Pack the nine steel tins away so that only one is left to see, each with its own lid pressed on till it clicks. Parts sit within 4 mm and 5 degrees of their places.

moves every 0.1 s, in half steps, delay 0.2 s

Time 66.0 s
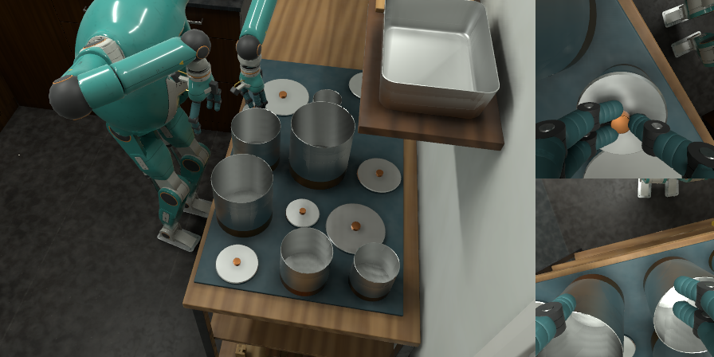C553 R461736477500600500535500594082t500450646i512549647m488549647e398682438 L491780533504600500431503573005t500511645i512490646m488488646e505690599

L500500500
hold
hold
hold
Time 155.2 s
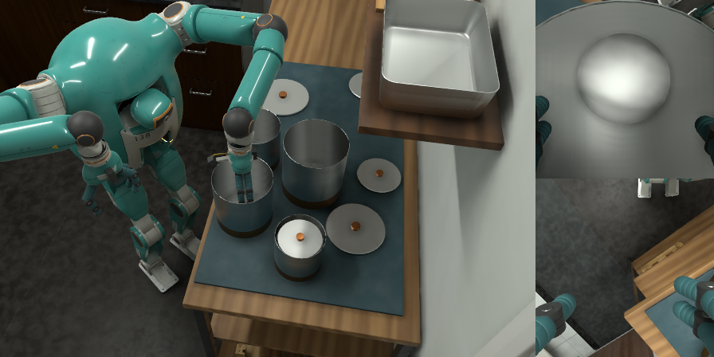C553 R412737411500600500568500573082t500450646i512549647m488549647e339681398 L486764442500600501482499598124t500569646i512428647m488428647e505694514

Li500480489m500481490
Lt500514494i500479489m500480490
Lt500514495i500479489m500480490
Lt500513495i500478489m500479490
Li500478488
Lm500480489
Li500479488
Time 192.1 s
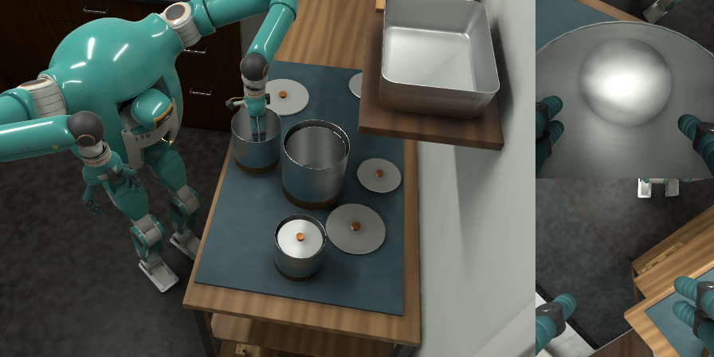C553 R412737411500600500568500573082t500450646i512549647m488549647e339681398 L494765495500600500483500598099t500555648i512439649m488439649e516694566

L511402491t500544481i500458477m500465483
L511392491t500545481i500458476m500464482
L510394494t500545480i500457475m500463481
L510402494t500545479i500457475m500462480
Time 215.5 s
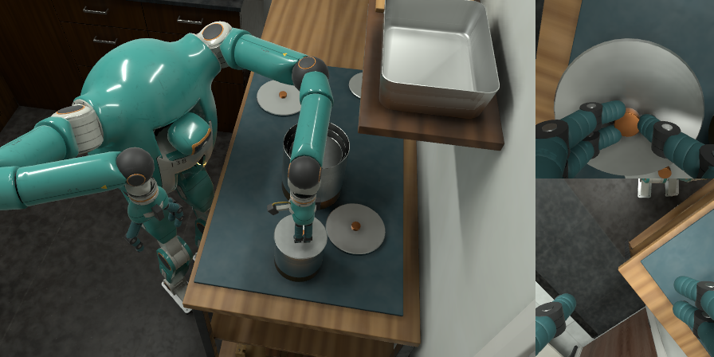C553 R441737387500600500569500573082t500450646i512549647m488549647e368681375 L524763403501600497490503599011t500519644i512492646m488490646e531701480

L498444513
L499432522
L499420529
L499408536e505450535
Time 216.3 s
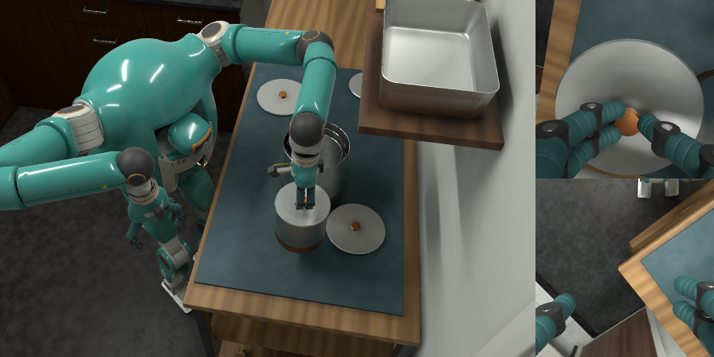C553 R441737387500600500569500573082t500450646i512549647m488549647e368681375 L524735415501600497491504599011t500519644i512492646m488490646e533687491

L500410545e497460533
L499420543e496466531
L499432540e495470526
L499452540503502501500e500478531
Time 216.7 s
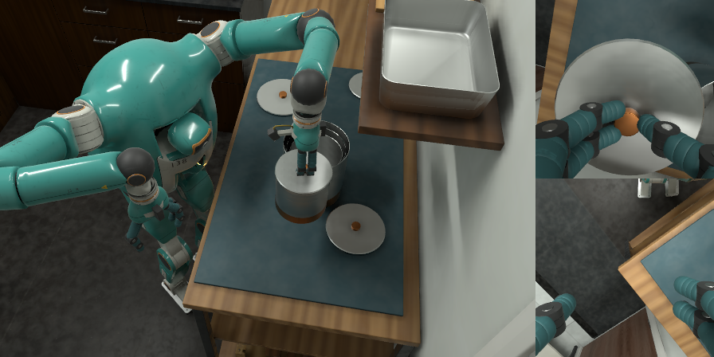C553 R441737387500600500569500573082t500450646i512549647m488549647e368681375 L524718423501600496492504600011t500519644i512492646m488490646e533679497

L499466543e507488534
L500482545e511494540
L499490540e508492540
L500498531500500500500
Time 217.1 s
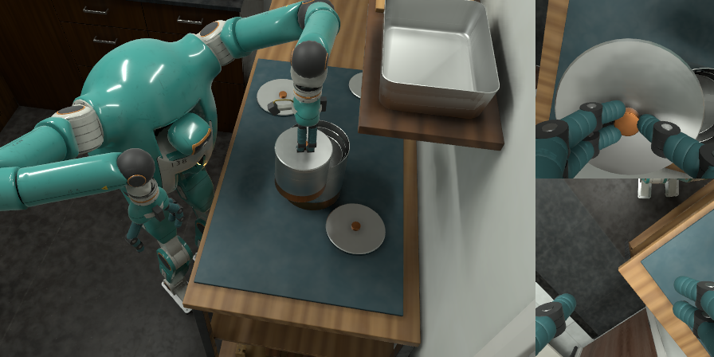C553 R441737387500600500569500573082t500450646i512549647m488549647e368681375 L524709433501600497493503600011t500519644i512492646m488490646e534675506

L498498520
R499500498 L499496510
hold
hold
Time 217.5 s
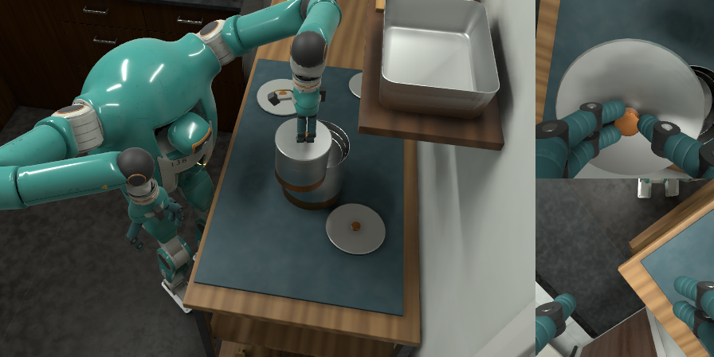C553 R441737387500600500569500573082t500450646i512549647m488549647e368681375 L524710438501600496493504600011t500519644i512492646m488490646e536674511

hold
L503494508
L507494519
L512496530
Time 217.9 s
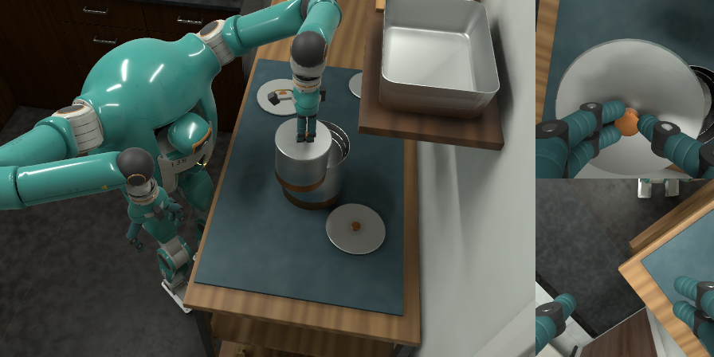C553 R441737387500600500569500573082t500450646i512549647m488549647e368681375 L524710438501600497493503600011t500519644i512492646m488490646e536674511

L516496542
L521496553
L524496561
L527498566
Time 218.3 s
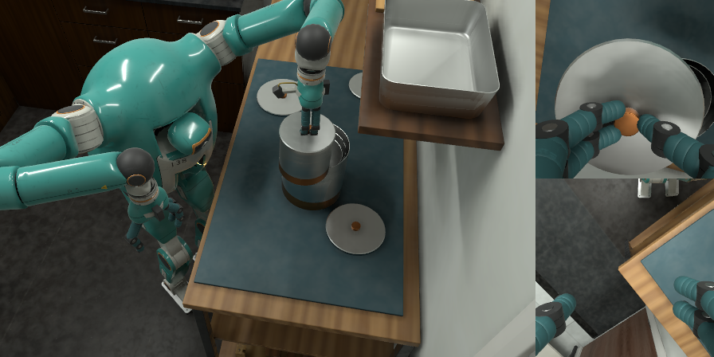C553 R441737386500600500569500573082t500450646i512549647m488549647e368681375 L528710447501600496493504600011t500519644i512492646m488490646e538676520

L527498566
L525496560
L521496553500500500500e499502555
L515500540
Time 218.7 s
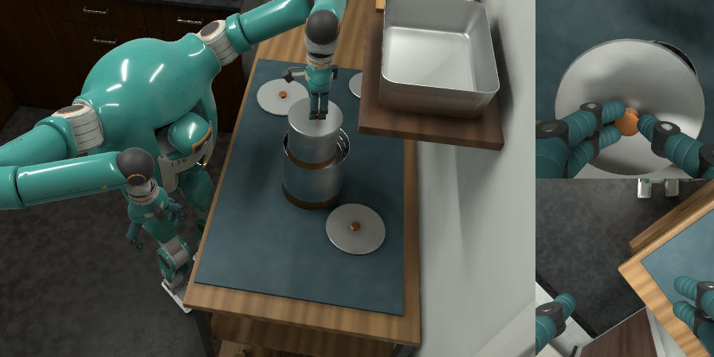C553 R441737387500600500569500573082t500450646i512549647m488549647e368681375 L534711460501600496493504600011t500519644i512492646m488490646e541678533

L512504530
L506518517
L503532508
L500546500499500498500
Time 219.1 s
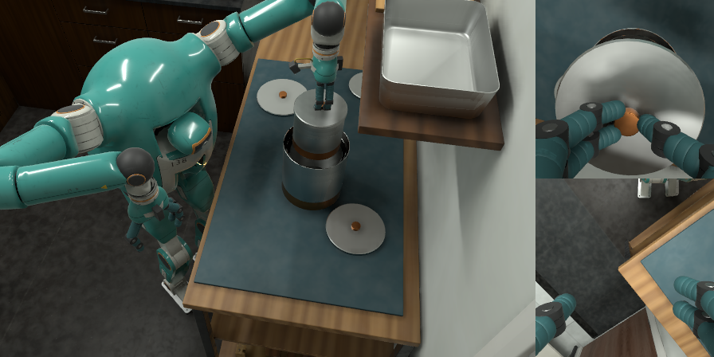C553 R441737387500600500569500573082t500450646i512549647m488549647e368681375 L537712467501600496493504600011t500519644i512492646m488490646e540679540

L500556500
L498570501
L498576501
L498576501e507522512
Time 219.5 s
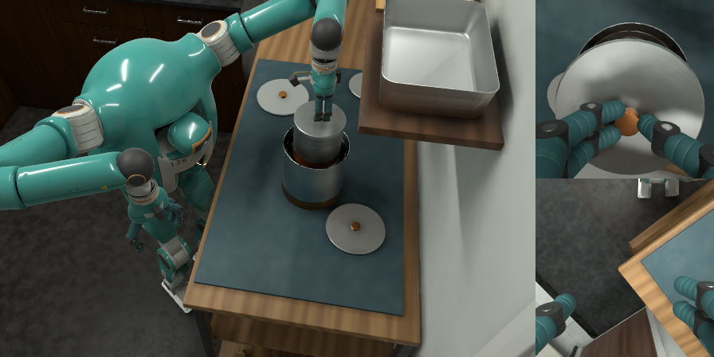C553 R441737387500600500569500573082t500450646i512549647m488549647e368681375 L537727467502600495493505600011t500519644i512492646m488490646e542684543

L498570501e505518508
L498562501e506518506
L498552501e506518506
L498544501e506516501
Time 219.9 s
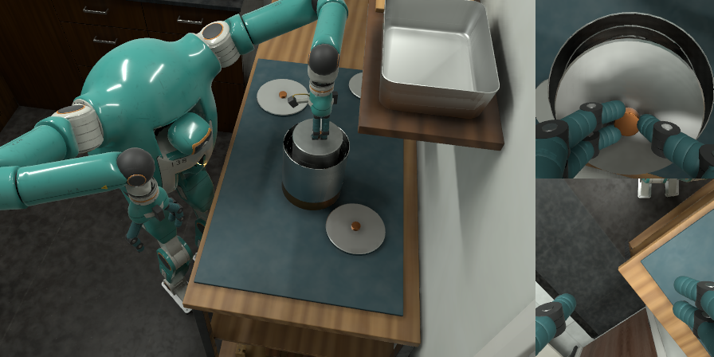C553 R441737387500600500569500573082t500450646i512549647m488549647e368681375 L537743467502600495493505600011t500519644i512492646m488490646e544689545

L499530498e503508501
L497520499
L498512501
hold
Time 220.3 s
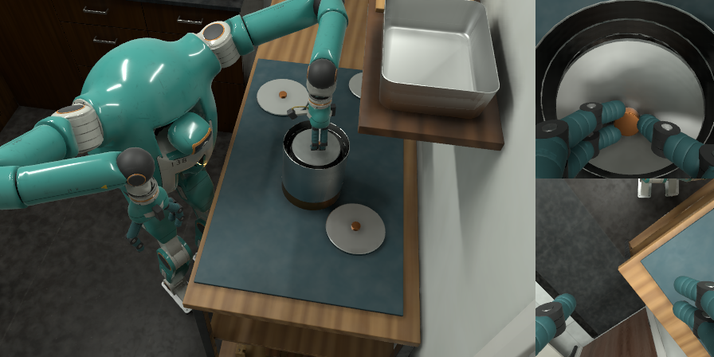C553 R441737387500600500569500573082t500450646i512549647m488549647e368681375 L537752467502600496493505600011t500519644i512492646m488490646e545692545

L500498500
hold
hold
hold
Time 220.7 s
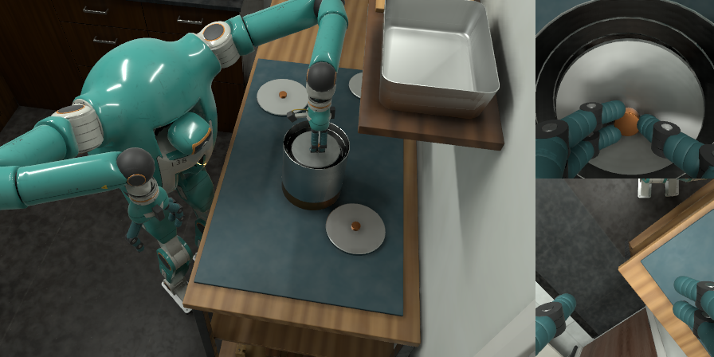C553 R441737387500600500569500573082t500450646i512549647m488549647e368681375 L537753467502600495493505600011t500519644i512492646m488490646e545693545

L500494500
L502496499498500501500
L500506500
L499514503
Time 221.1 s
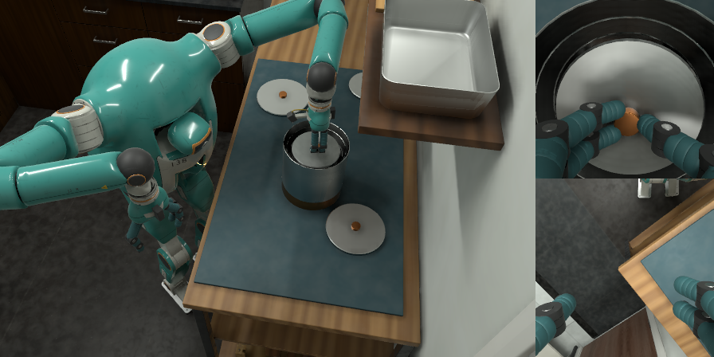C553 R441737387500600500569500573082t500450646i512549647m488549647e368681375 L537753467502600495493505600011t500519644i512492646m488490646e545693545

L499518503
L498518501
L498514501
L498510501
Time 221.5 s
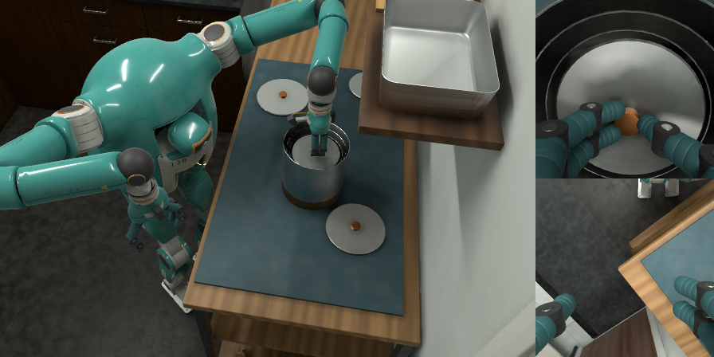C553 R441737387500600500569500573082t500450646i512549647m488549647e368681375 L537758467501600495493505600011t500519644i512492646m488490646e546695545

L498506501
L498508501t500480491i500516492m500518491
L500504500t500493498i500505498m500506498
Lt500501500i500499500m500499500
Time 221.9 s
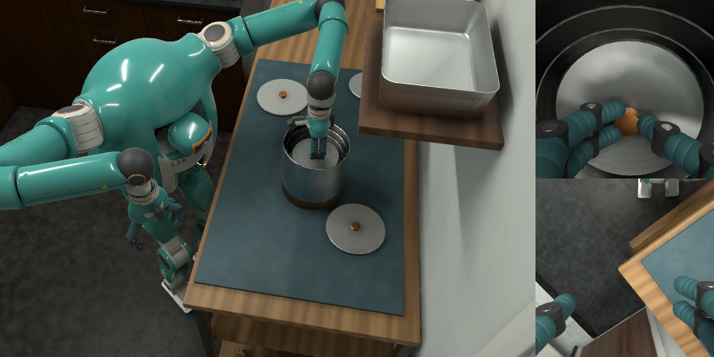C553 R441737387500600500569500573082t500450646i512549647m488549647e368681375 L537760467501600494493506600011t500519644i512492646m488490646e546696545

Lt500502500i500498500m500498500
Lt500503500i500497500m500497500
Lt500503500i500497500m500497500
hold
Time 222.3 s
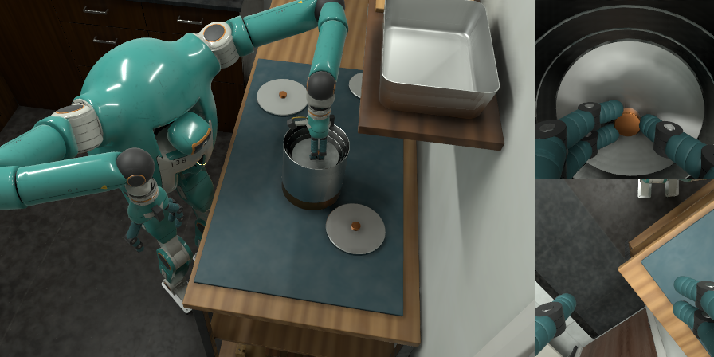C553 R441737387500600500569500573082t500450646i512549647m488549647e368681375 L537760467501600495493506600015t500521644i512490647m488488647e546696545

hold
L498500501t500503501
L498492501
L498478501
L500462500t500500501i500494500m500495500
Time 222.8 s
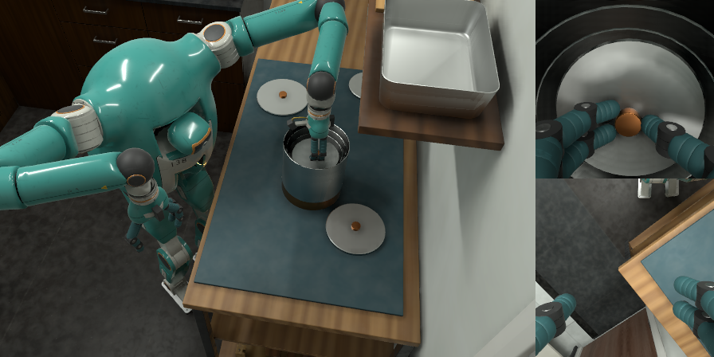C553 R441737387500600500569500573082t500450646i512549647m488549647e368681375 L537760467501600495493505600019t500522644i512488647m488485647e546696545

L500456500t500498500i500493500
L500462500t500496500
L501474502
L502486499
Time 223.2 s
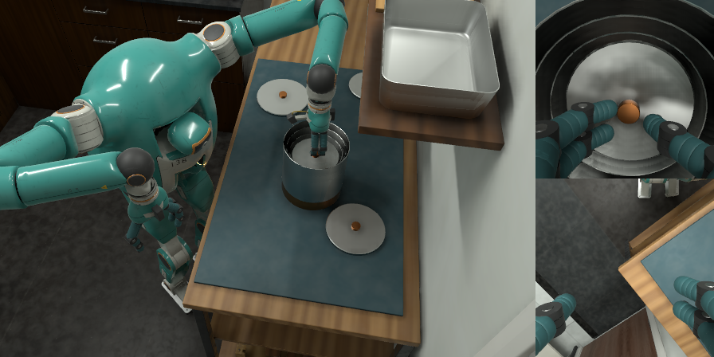C553 R441737387500600500569500573082t500450646i512549647m488549647e368681375 L537754467501600494493506600024t500524645i512484647m488482647e545693545

L500494500
hold
hold
L500486500
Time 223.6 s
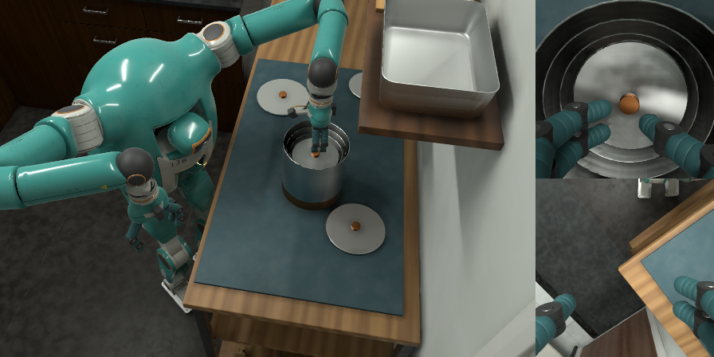C553 R441737387500600500569500573082t500450646i512549647m488549647e368681375 L537750467501600495493505600023t500521645i512481647m488480647e545692546

L503472501t500505501i500495500m500496500
L514468508t500508501i500492500m500492500e494486509
L529474517e493490519
L552484531501500502500e493500530
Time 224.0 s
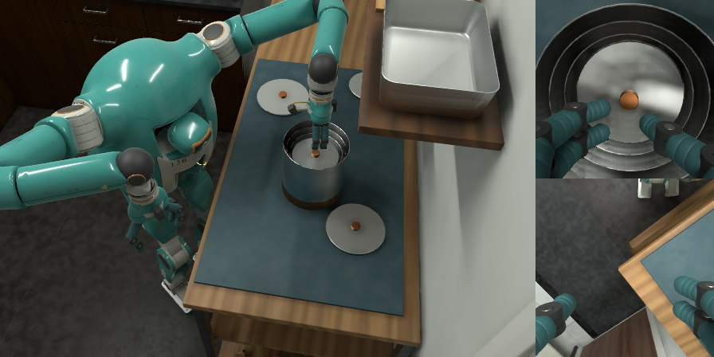C553 R441737387500600500569500573082t500450646i512549647m488549647e368681375 L538746468501600495493505600029t500524646i512478647m488478647e544691546

L572492545e491504539
L584500552503500501500e491506539
L587508552
L587520552502500499500
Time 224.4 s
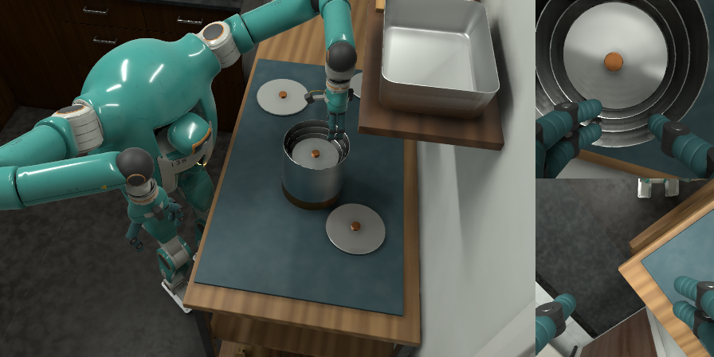C553 R441737387500600500569500573082t500450646i512549647m488549647e368681375 L552743476500600495493505600038t500528646i512473647m488473647e542691554

L583534550
L575550545502500499500
L569562542504500500500
L565568540
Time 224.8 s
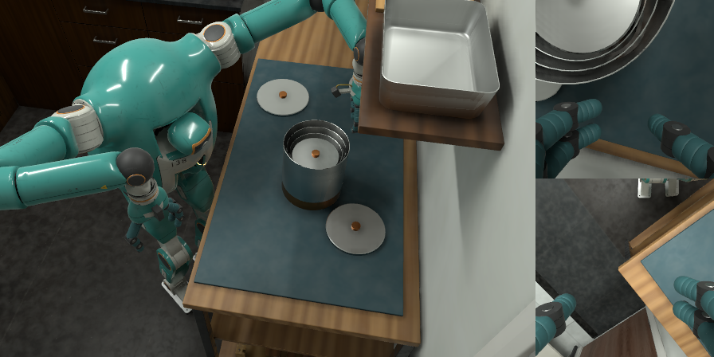C553 R441737387500600500569500573082t500450646i512549647m488549647e368681375 L570750487500600496493504600039t500528646i512473647m488473647e542695559

L564570538
L565572540502498499500
L564572538e508518490
L563570536502500499500
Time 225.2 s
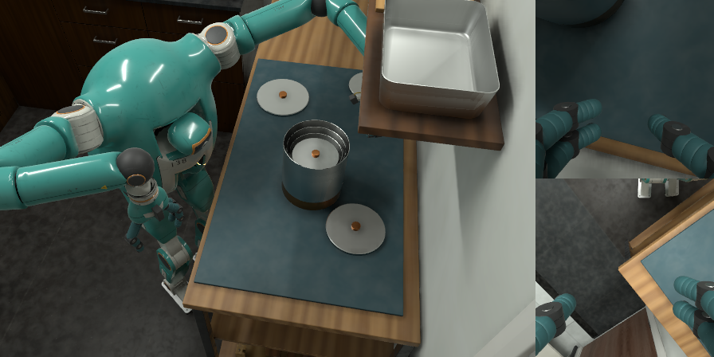C553 R441737387500600500569500573082t500450646i512549647m488549647e368681375 L584765495500600498492502600039t500528646i512473647m488473647e543700559

L560566536
L552562534502500499500
L545550526
L533534519502500499500
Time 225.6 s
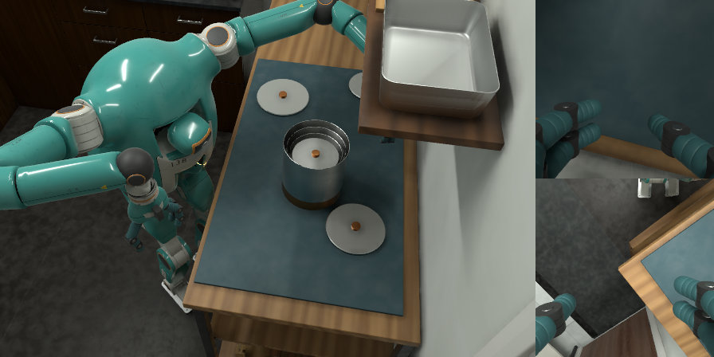C553 R441737387500600500569500573082t500450646i512549647m488549647e368681375 L597780503499600499492501600039t500528646i512473647m488473647e545705556

L520522513
L509512506
hold
hold
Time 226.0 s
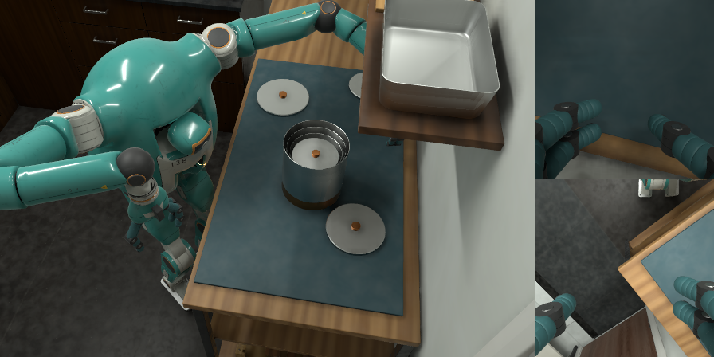C553 R441737387500600500569500573082t500450646i512549647m488549647e368681375 L602786506500600500492500600039t500528646i512473647m488473647e547709553

hold
B499502501
B495507506
B489513512
B483520518
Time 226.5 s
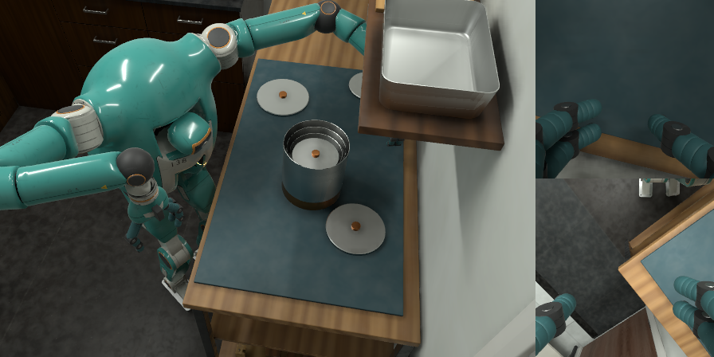C553 R442737387500600500569500573082t500450646i512549647m488549647e369681376 L602786507500600500492500600039t500528646i512473647m488473647e546709556

B478526522
B475530526
L501500502 B473533528
B473533529
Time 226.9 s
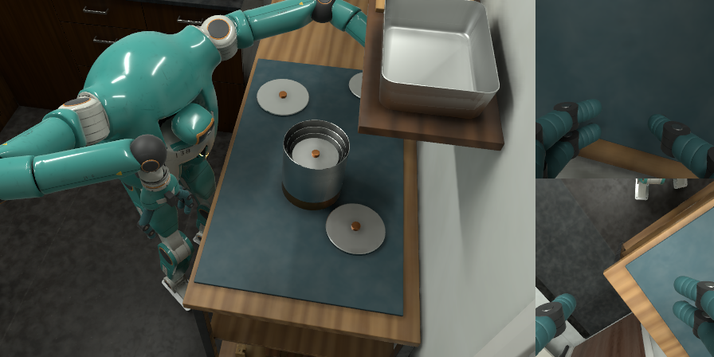C553 R447737398500600500565500576082t500450646i512549647m488549647e375681383 L602786525500600500487500599039t500528646i512473647m488473647e544709570

B474532528
B475530526
B479526522
B484520518
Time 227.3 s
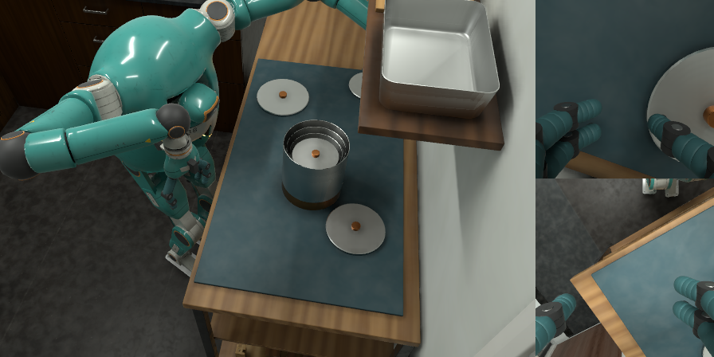C553 R457737421500600500558500582082t500450646i512549647m488549647e387681401 L599786562500600500478500598039t500528646i512473647m488473647e536709605

B489513513
B494506506
hold
hold
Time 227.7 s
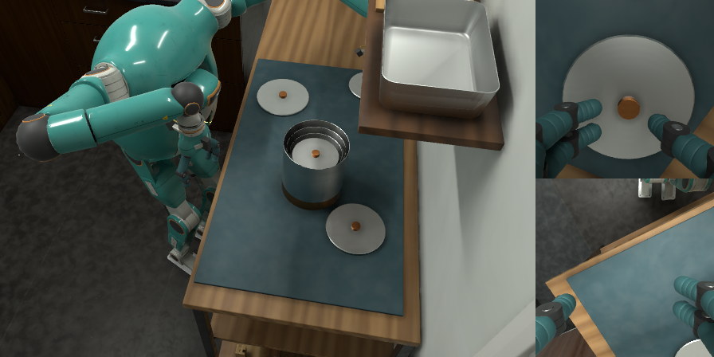C553 R461737433500600500554501584082t500450646i512549647m488549647e392681408 L596786581500600500473500596039t500528646i512473647m488473647e532709617

hold
hold
hold
hold
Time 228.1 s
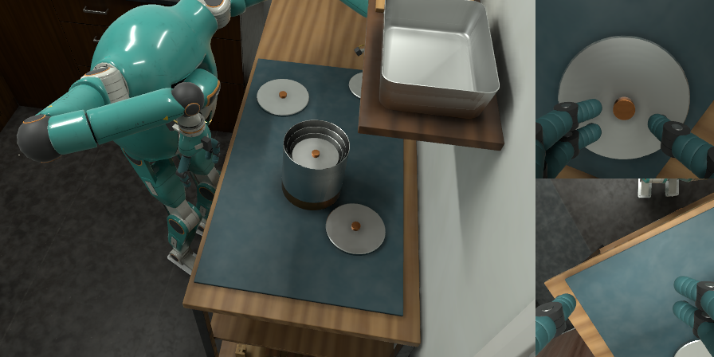C553 R461737433500600500554500584082t500450646i512549647m488549647e391681407 L596786580500600500473500596039t500528646i512473647m488473647e533709617

hold
L504514499t500497500i500502500m500502500
L508530499t500496499m500503499
L506538500t500488497i500508498m500509498
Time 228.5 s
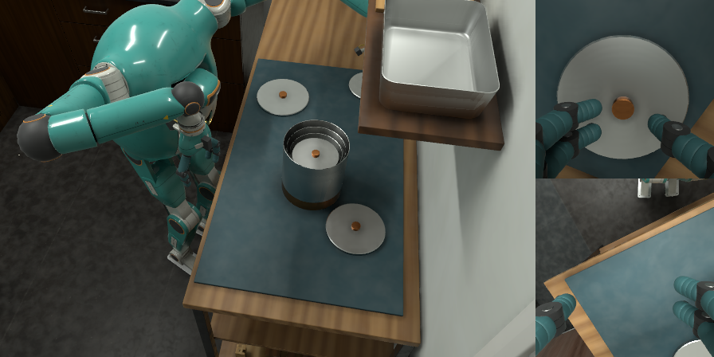C553 R461737433500600500554500584082t500450646i512549647m488549647e391681408 L596786581500600500473500596039t500528646i512473647m488473647e533709617

L502532499t500497499i500502499m500503499
L500526500t500491497i500507498m500507498
L502518499t500504501i500499501m500499501
L500510500
